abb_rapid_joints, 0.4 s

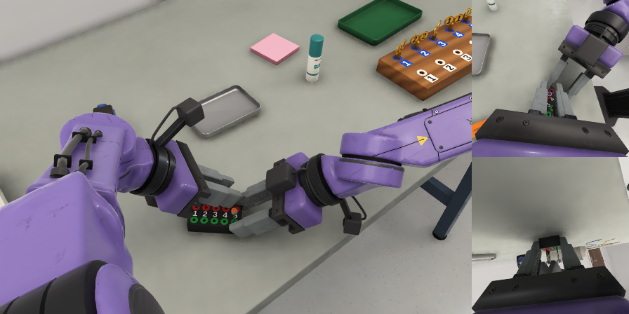R joints 102 34 57 101 64 17 -152, 582 -9 23, 46 62 -64, -80 60 0, 39. L joints 116 -2 15 60 58 -73 91, 607 3 62, -11 -70 -71, -99 15 0, 17. Torso joints 672. Camera 258 190 574, 58 -34 -74, -53 -85 -2
T_ROB_R: MoveAbsJ [102.1,34.4,57.4,100.9,63.6,17.1,-151.6], vmax, fine, tool0;
T_ROB_R: g_MoveTo 38.9;
T_ROB_L: MoveAbsJ [115.6,-2.2,15.1,60.0,57.7,-73.1,90.8], vmax, fine, tool0;
T_ROB_L: g_MoveTo 16.7;
Set_torso [671.7];

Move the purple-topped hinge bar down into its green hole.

T_ROB_R: MoveAbsJ [102.2,34.4,57.4,100.9,63.7,17.1,-151.6], vmax, fine, tool0;
T_ROB_R: g_MoveTo 29.1;
T_ROB_L: MoveAbsJ [116.7,-2.1,15.2,60.5,57.7,-73.4,91.4], vmax, fine, tool0;
T_ROB_L: g_MoveTo 4.7;
